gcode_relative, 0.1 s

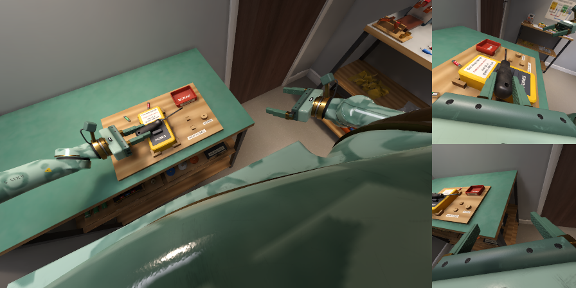R 350 -391 118, 82 35 -44, 40 -91 2, 110. L 474 98 71, 26 -91 -32, -96 -27 0, 33. Camera 125 -26 536, 37 -18 -91, -44 -90 0

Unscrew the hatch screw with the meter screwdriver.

T2 G91 G1 X0.0 Y0.0 Z0.0 A0.0 B0.0 C0.0 S22.7
